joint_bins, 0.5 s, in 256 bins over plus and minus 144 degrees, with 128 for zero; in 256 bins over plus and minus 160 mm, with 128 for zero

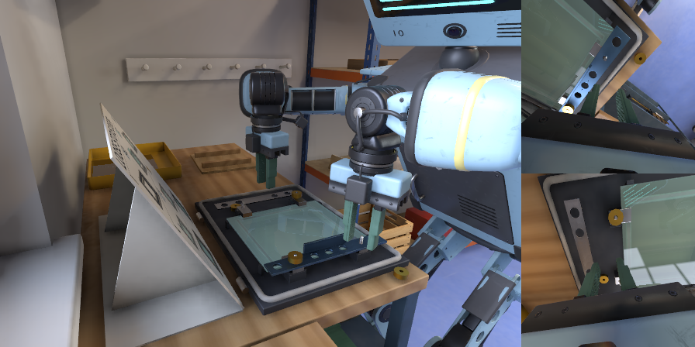R joints 118 39 -74 108 -89 103 63, 491 -172 88, -1 1 -100, -10 99 1, 30. L joints 134 33 -94 113 99 -89 -76, 458 113 86, 1 1 -100, -41 91 0, 31. Torso joints 311. Base. Camera 812 467 372, -41 -84 -35, -90 43 1

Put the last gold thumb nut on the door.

131 126 123 117 128 125 72 70 130 134 126 141 128 130 174 71 127 128 128 128
